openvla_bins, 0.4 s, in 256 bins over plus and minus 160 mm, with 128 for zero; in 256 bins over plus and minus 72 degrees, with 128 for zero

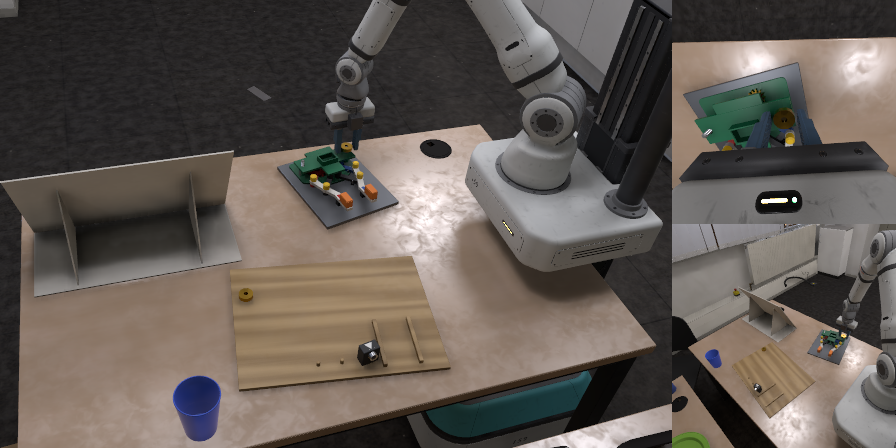R 26 -194 1716, -7 73 68, 93 -20 31, 36. Base. Camera 1076, 6 -74 -67

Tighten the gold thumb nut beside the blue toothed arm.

128 128 128 128 125 124 0 128 128 128
